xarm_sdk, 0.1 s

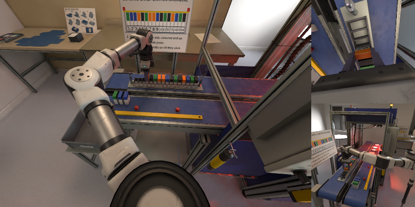R 840 107 962, -1 0 -100, 100 1 -1, 43. Base. Camera 248 6 1395, 66 5 -75, 8 -100 0
arm.set_servo_cartesian([840.2, 107.3, 962.3, -179.5, 0.1, 90.8])
arm.set_gripper_position(334)
base.move(0.0, 0.0, 0.0)

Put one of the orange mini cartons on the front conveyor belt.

arm.set_servo_cartesian([840.2, 107.3, 970.3, -179.5, 0.1, 90.8])
arm.set_gripper_position(289)
